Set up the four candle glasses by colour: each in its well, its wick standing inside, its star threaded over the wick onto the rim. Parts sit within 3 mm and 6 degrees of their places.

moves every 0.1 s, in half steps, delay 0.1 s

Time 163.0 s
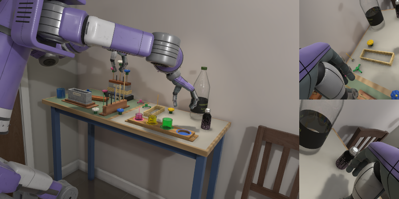C516 R543575508500600500600500501055t515512624i521582625m504582625r488583622e511510434 L462546552500600500409500459016t515469624i521438626m504437625r488437622e374534547

L501502503500498500500 B518508543
R499502506498500499500 B524511558
B528512566
B529512570
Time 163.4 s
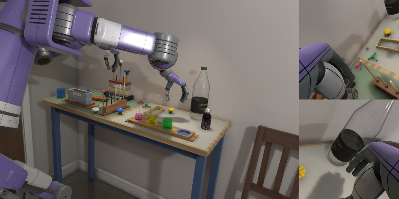C516 R534575537500600500599500514055t515512624i521582625m504582625r488583622e512510454 L448546569500600500415500447016t515469624i521438626m504437625r488437622e364534552

B527512565
B524510557
B518508543
B510504525
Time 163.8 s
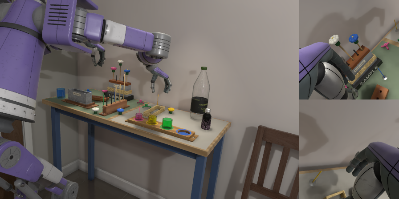C516 R516575574500600500595500532055t515512624i521582625m504582625r488583622e509510490 L426547590500600500426500432016t515469624i521438626m504437625r488437622e345534558

hold
hold
hold
hold
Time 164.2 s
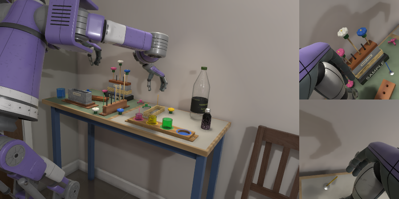C516 R513575578500600500594500534055t515512624i521582625m504582625r488583622e507510498 L423546592500600500428500431016t515469624i521438626m504437625r488437622e341534559

hold
hold
hold
R504500505500508500500t500504500i500498500m500498500r500498500
R507500508500514500500t500509500i500492500m500492500r500492500
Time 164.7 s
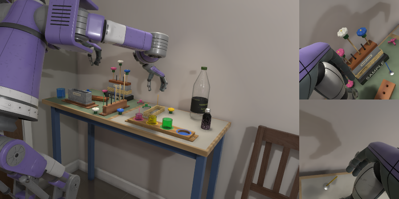C516 R513575578500600500594500534055t515512624i521582625m504582625r488583622e507510498 L423547593500600500428500431016t515469624i521438626m504437625r488437622e341534559

R511500513500522500500t500513500i500488500m500488500r500488500
R515500514500526500500t500511500i500488500m500488500r500488500
R514502515500528500500t500510500i500488500m500488500r500488500
R514502515500526500500t500503500i500494500m500495500r500494500
